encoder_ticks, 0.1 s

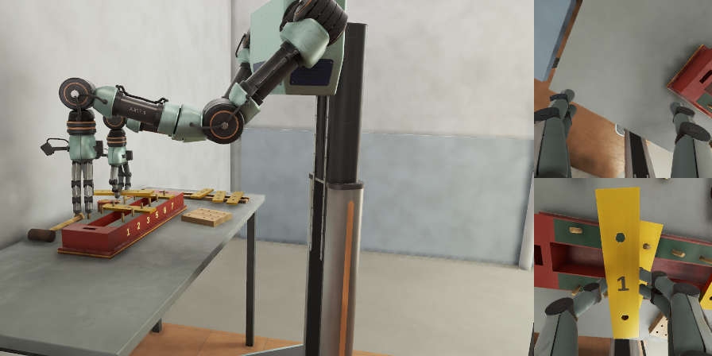R joints 24 -3 77 -4 -102 108, 543 -226 908, -2 -3 -100, -30 -95 3, 38, tips 0 -28 145, 12 27 147, -12 27 147. L joints 38 -10 68 -9 -106 94, 601 154 981, 0 0 -100, 0 -100 0, 126, tips 0 75 145, 12 -74 147, -12 -74 147. Torso joints 843. Base. Camera 487 1142 1222, -30 -93 -20, -95 30 2
2321,2019,2927,2002,888,3277,38,0,-28,145,12,27,147,-12,27,147,2476,1931,2819,1951,847,3118,126,0,75,145,12,-74,147,-12,-74,147,843,0,0,2048

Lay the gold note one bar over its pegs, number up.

2369,1961,2850,1953,918,3386,23,0,-2,136,12,7,140,-12,7,141,2475,1931,2822,1951,845,3118,126,0,75,145,12,-74,147,-12,-74,147,843,0,0,2048
